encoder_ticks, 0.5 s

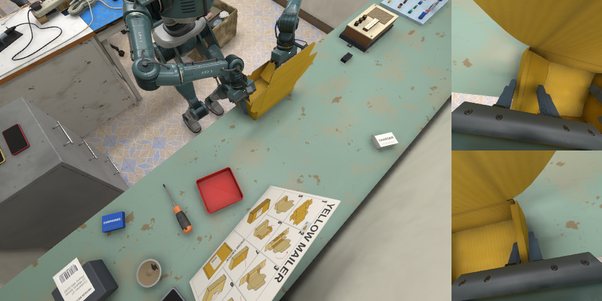R joints 82 33 -95 100 55 -74 75, 542 -117 820, 45 -2 -89, -3 -100 0, 9. L joints 96 32 -103 94 -95 67 -117, 530 101 862, 24 -13 -96, -4 -99 12, 42. Torso joints 314. Base. Camera 868 -527 1576, -30 26 -92, 68 74 -2
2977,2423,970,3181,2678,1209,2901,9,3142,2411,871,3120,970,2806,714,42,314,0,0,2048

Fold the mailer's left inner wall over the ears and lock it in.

2962,2422,956,3179,2644,1226,2917,7,3142,2343,781,3148,740,2814,870,35,313,0,0,2048
